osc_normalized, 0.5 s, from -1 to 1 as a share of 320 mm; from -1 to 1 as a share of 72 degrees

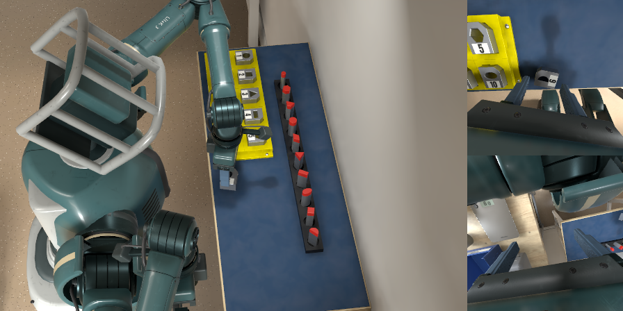R 180 -281 304, 0 0 -100, 0 100 0, 110. L 299 154 33, -1 0 -100, -26 -96 0, 62. Base. Camera 218 -812 1429, 6 58 -81, 99 -11 -1

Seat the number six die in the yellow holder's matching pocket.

[0.000, 0.000, 0.000, 0.000, 0.000, 0.000, -1.00, 0.008, -0.008, -0.038, 0.000, 0.000, 0.000, -0.12, 0.000, 0.000, 0.000]
